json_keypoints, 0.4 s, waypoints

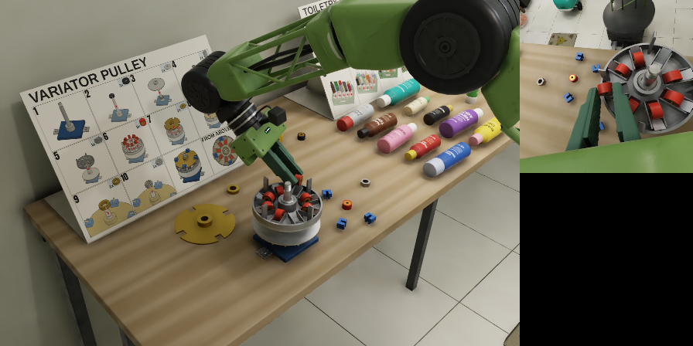R 929 -41 903, -69 -17 -71, -23 97 0, 18. Base. Camera 486 640 1495, 50 -64 -58, -79 -62 0
{"arm": {"points": [1011.8, -20.6, 987.7, 933.9, -59.4, 902.9, 924.9, -21.9, 902.7]}, "base": [0.0, 0.0, 0.000]}

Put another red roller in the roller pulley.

{"arm": {"points": [1012.2, -21.3, 981.8, 935.0, -64.3, 897.1, 923.8, -17.1, 897.2]}, "base": [-0.1, 0.0, 0.000]}
